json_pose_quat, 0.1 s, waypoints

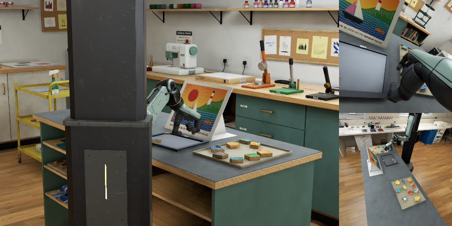R 542 -204 72, 11 6 -99, 50 -87 0, 29, tips 22 23 129, 22 90 131, 8 52 90, -13 49 80. Base. Camera -1591 -321 599, 98 9 -20, 9 -100 0
{"arm": {"position": [0.542, -0.204, 0.072], "rotation": [0.017, -0.965, -0.256, -0.062], "gripper": 0.029, "thumb": [0.022, 0.023, 0.129], "index": [0.022, 0.090, 0.131], "middle": [0.008, 0.052, 0.090], "ring": [-0.013, 0.049, 0.080]}, "base": [0.000, 0.000, 0.000]}

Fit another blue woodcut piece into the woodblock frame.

{"arm": {"position": [0.500, -0.261, 0.071], "rotation": [0.003, -0.997, -0.014, -0.072], "gripper": 0.028, "index": [0.022, 0.089, 0.131], "middle": [0.008, 0.052, 0.089], "ring": [-0.013, 0.049, 0.079]}}
